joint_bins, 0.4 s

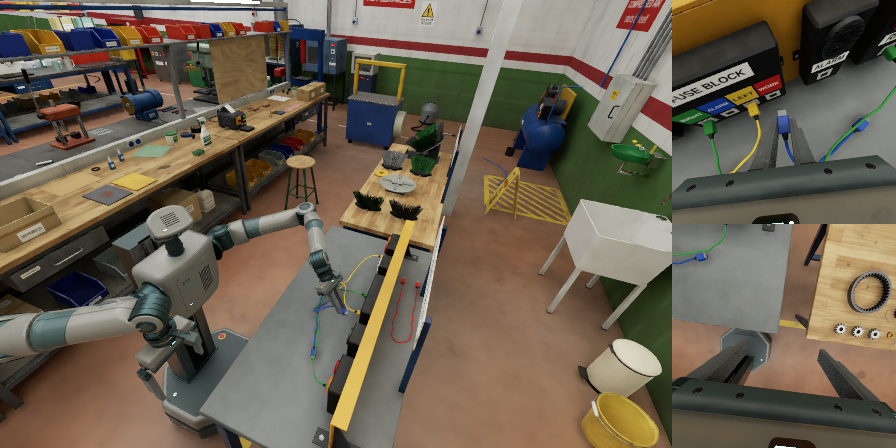R joints -11 134 35 99 -44 97 -149, 455 -382 364, 0 0 -100, 0 -100 0, 128. L joints 105 40 -99 102 78 -69 51, 730 186 114, 49 -11 -86, -25 -97 -2, 21. Torso joints 619. Base. Camera 978 -636 1210, -27 76 -59, 93 37 5

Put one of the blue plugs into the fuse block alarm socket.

128 128 128 128 128 128 128 255 125 144 121 117 120 129 137 0 128 128 128 128
